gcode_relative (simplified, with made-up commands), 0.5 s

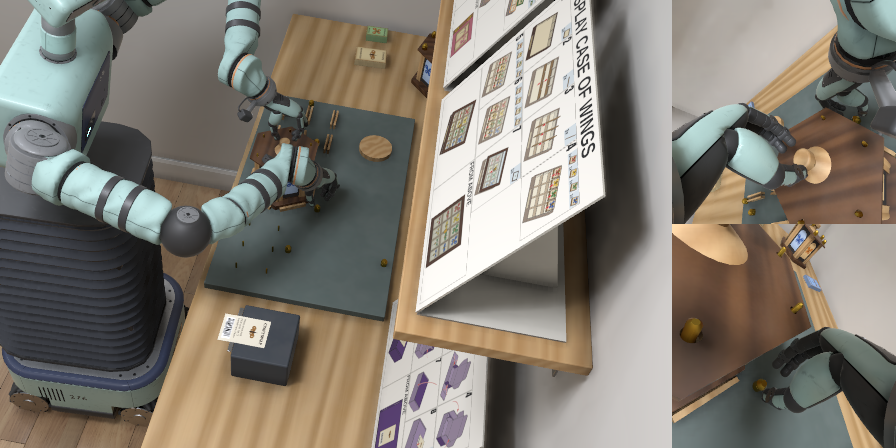R 594 -10 879, -1 0 -100, 70 72 0, 24, tips 12 21 105, 20 58 106, 6 58 105. L 507 60 992, 1 2 -100, -96 -28 -2, 24, tips 13 -20 105, 20 -56 106, 5 -58 105. Base. Camera 636 -1214 2199, 0 65 -76, 99 10 9

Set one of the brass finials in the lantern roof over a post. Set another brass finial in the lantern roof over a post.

T1 G91 G1 X-0.2 Y0.7 Z0.1 A0.0 B0.0 C0.0 S24.3
T2 G91 G1 X12.8 Y121.7 Z8.4 A-0.6 B0.4 C-12.8 S30.0
T2 M100 (thumb) 0.0 0.3 0.0
T2 M100 (index) 0.0 -4.6 0.0
T2 M100 (middle) 0.0 -2.2 1.0
